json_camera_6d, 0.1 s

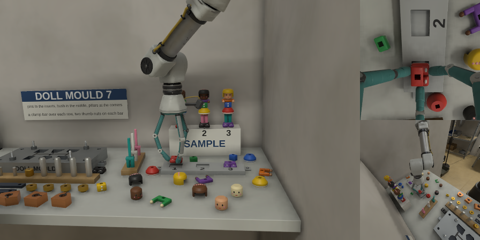R -16 119 949, 3 98 20, -59 18 -79, 31, tips 0 -22 199, 19 12 200, -18 11 199. Base. Camera 344, -3 -98 -20
{"arm": {"position": [-0.016, 0.119, 0.949], "rotation": [0.807, 0.090, -0.584, -0.590, 0.180, -0.787], "gripper": 0.031, "thumb": [0.000, -0.022, 0.199], "index": [0.019, 0.012, 0.200], "middle": [-0.018, 0.011, 0.199]}, "base": [0.000, 0.000, 0.000]}

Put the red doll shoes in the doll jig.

{"arm": {"position": [-0.017, 0.128, 0.950], "rotation": [0.812, 0.081, -0.579, -0.583, 0.181, -0.792], "gripper": 0.016, "thumb": [0.000, -0.016, 0.198], "index": [0.011, 0.006, 0.197], "middle": [-0.011, 0.006, 0.197]}, "base": [0.000, 0.000, 0.000]}
